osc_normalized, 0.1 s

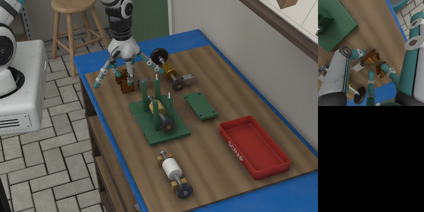R 383 405 70, 0 0 -100, -19 98 -1, 56, tips 0 -37 147, 112 -36 129, 21 29 147, -21 29 146, -111 -36 131. Base. Camera 362 -1067 986, 7 81 -58, 99 -12 -6

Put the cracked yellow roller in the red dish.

[0.032, -0.069, 0.077, -0.015, -0.007, -0.143, 0.28, 0.000, 0.000, 0.000, 0.000, 0.000, 0.000, 0.000, 0.000, 0.000, 0.000, 0.000, 0.000, 0.000, 0.000, 0.000, 0.000, 0.000, 0.000]
